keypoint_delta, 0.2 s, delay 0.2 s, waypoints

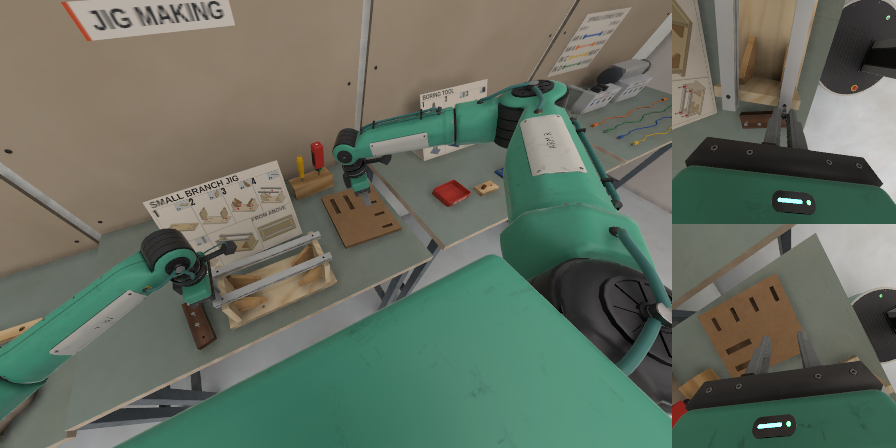R 101 549 541, 34 94 4, 9 0 -100, 38. L -311 582 222, 0 100 0, 43 0 -90, 10. Base. Camera 766, 0 79 61, 100 0 0

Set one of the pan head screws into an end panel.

R501500501498500498498499498 L501508501496499509504499492 B500499501
